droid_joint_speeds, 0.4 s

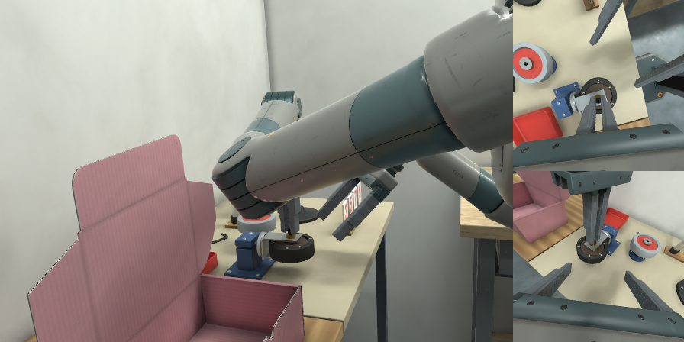R joints -16 20 21 141 -131 84 -21, 442 -303 97, 64 36 -68, 50 -87 0, 128. L joints 65 -15 -75 74 -120 102 163, 515 -230 113, 0 0 -100, -99 17 0, 12. Torso joints 869. Base. Camera 170 715 494, 39 -89 -24, -92 -38 -8

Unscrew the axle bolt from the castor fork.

[0.00, 0.00, 0.00, 0.00, 0.00, 0.00, 0.00, 0.00, 0.17, 0.03, -0.22, 0.00, 0.25, -0.18, -1.68, 0.79, 0.000, 0.000, 0.000, 0.000]
